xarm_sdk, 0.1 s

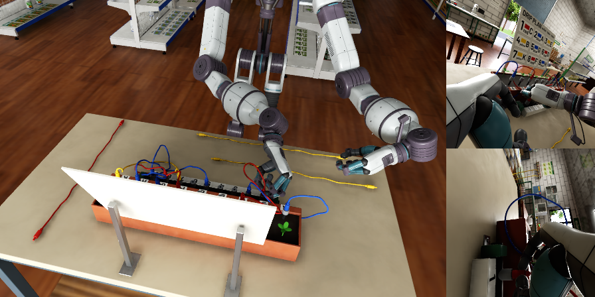R 898 117 72, 63 -42 -65, 66 73 17, 1, tips 23 40 133, 29 68 135, 9 54 85. L 758 348 149, -30 -82 -49, -93 36 -3, 13, tips 24 -35 133, 26 -82 135, 9 -54 93. Base. Camera 1589 101 861, -74 -13 -66, -21 98 4
right.set_servo_cartesian([898.1, 116.7, 71.6, 165.5, 47.8, 126.8])
right.set_gripper_position(6)
right.move_thumb(23.2, 40.2, 133.1)
right.move_index(29.1, 68.3, 134.8)
right.move_middle(9.0, 54.5, 84.6)
left.set_servo_cartesian([758.2, 347.6, 148.7, -177.0, -60.4, -113.7])
left.set_gripper_position(90)
left.move_thumb(24.3, -34.9, 133.2)
left.move_index(26.0, -81.6, 135.2)
left.move_middle(8.5, -54.2, 92.8)
base.move(0.0, 0.0, 0.0)

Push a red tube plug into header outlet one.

right.set_servo_cartesian([896.4, 117.9, 73.6, 165.7, 47.7, 127.0])
right.set_gripper_position(73)
right.move_thumb(23.8, 37.0, 133.4)
right.move_index(26.1, 81.3, 134.8)
right.move_middle(8.0, 55.5, 93.6)
left.set_servo_cartesian([751.8, 342.5, 156.9, -171.7, -53.2, -121.1])
left.set_gripper_position(91)
left.move_thumb(24.7, -35.3, 132.8)
left.move_index(26.2, -81.5, 134.7)
left.move_middle(8.5, -54.3, 92.9)
base.move(0.0, -0.1, 0.0)
